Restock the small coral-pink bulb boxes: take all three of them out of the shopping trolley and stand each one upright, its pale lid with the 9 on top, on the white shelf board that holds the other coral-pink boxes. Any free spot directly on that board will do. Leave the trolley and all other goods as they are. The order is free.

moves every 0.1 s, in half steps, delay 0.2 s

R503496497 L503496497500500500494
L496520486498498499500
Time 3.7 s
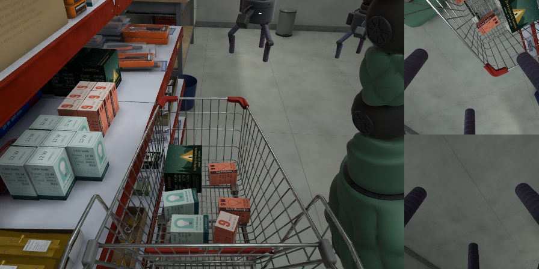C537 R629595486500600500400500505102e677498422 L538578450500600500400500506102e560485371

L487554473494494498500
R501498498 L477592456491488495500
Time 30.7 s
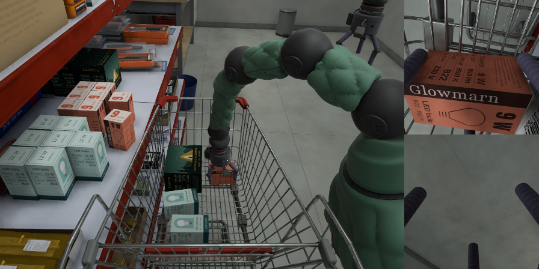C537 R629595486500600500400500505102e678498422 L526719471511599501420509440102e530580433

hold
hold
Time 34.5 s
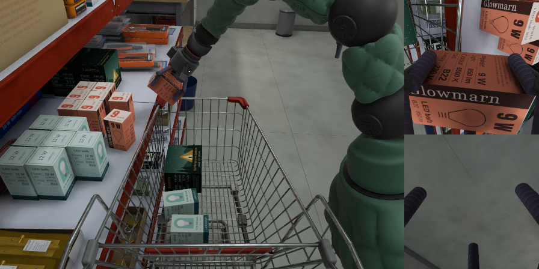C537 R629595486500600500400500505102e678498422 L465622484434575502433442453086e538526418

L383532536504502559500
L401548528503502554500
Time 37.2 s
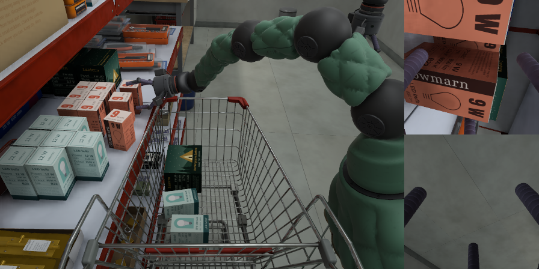C537 R629595486500600500400500505102e678498422 L444631492403524506476416451102e535558430

L575430494
L559444493
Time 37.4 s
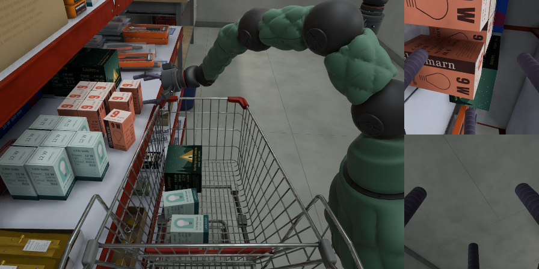C537 R629595486500600500400500505102e678498422 L451625492403524506476416451101e538551428

L535466496
hold
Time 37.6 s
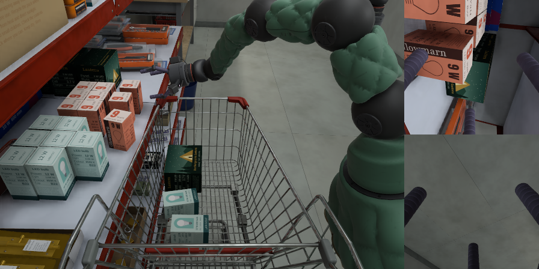C537 R629595486500600500400500505102e678498422 L457619491403524506476416451101e541546427

hold
hold
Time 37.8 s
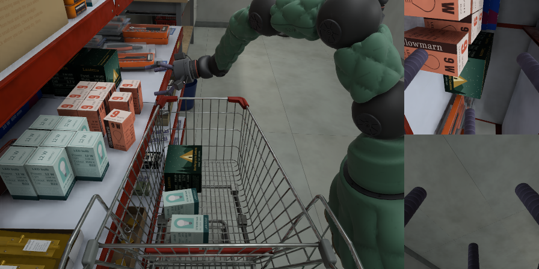C537 R629595486500600500400500505102e677498422 L459618491403524505476416451101e541544427

hold
hold
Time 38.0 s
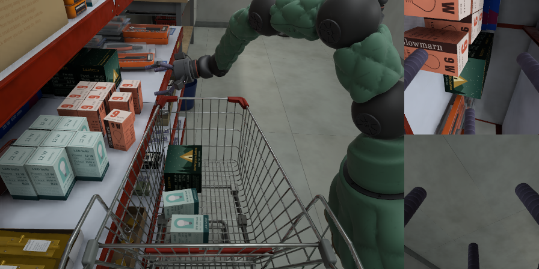C537 R629595486500600500400500505102e677498422 L459618491403524505476416451101e541544427

hold
L503494497
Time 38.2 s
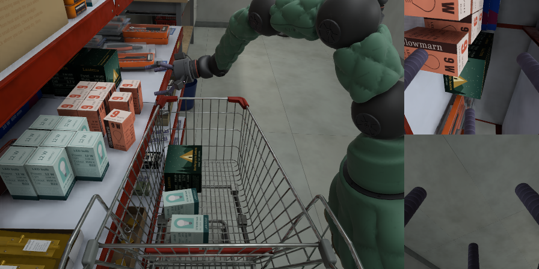C537 R629595486500600500400500505102e678498422 L459618491403524505476416451102e541544427

hold
hold
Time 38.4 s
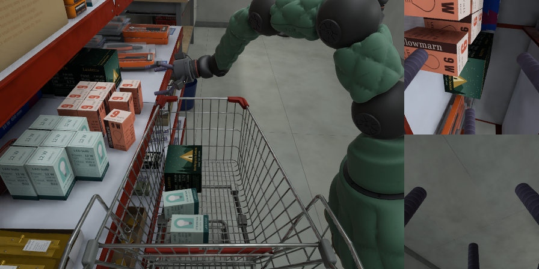C537 R629595486500600500400500505102e678498422 L459618491403524505476416451102e541544427

hold
hold
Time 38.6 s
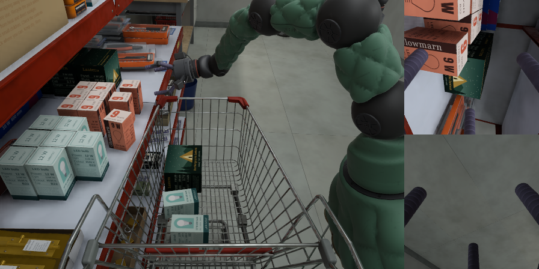C537 R629595486500600500400500505102e678498422 L459618491403524505476416451102e541544427

hold
hold
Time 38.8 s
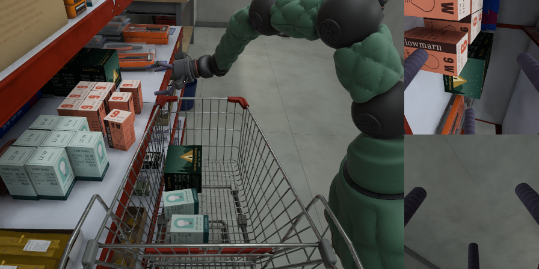C537 R629595486500600500400500505102e678498422 L459618491403524505476416451102e541544427

done
